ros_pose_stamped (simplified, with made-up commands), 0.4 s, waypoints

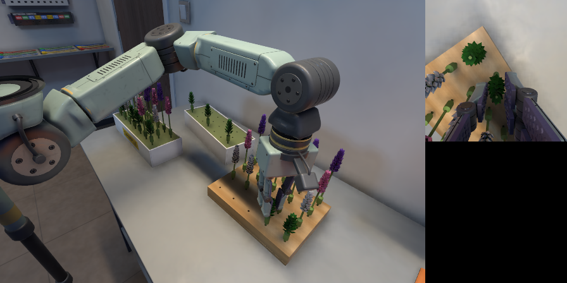R 579 -295 115, 0 0 -100, -87 49 0, 20. Base. Camera 297 -447 461, 51 64 -56, 79 -61 2
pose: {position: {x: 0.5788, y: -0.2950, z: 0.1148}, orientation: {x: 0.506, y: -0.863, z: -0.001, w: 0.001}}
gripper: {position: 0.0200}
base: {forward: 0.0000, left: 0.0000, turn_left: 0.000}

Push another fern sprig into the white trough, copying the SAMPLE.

pose: {position: {x: 0.5773, y: -0.2866, z: 0.1708}, orientation: {x: 0.518, y: -0.856, z: 0.000, w: 0.001}}
gripper: {position: 0.0162}
